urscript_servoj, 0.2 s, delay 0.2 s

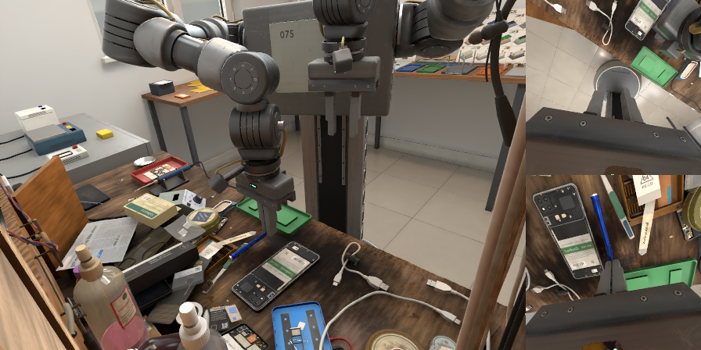R joints 102 1 -110 99 -68 9 32, 469 -15 47, 0 0 -100, -41 -91 0, 1. L joints 124 18 -96 133 -70 27 24, 360 107 215, 0 -1 -100, -8 -100 1, 28. Torso joints 619. Base. Camera 915 199 425, -80 -38 -47, -37 92 -11
servoj([1.7809, 0.0145, -1.9261, 1.7305, -1.1882, 0.1526, 0.5627]) # right
rq_move(254) # right
servoj([2.1694, 0.3118, -1.6769, 2.3253, -1.2152, 0.4632, 0.4153]) # left
rq_move(189) # left
set_torso([0.619])
set_base([0.000, 0.000, 0.0000])

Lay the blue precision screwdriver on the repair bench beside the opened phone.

servoj([1.7719, 0.0134, -1.9313, 1.7260, -1.1842, 0.1443, 0.5579]) # right
rq_move(255) # right
servoj([2.1693, 0.3117, -1.6772, 2.3244, -1.2154, 0.4633, 0.4143]) # left
set_base([0.000, 0.000, -0.0002])
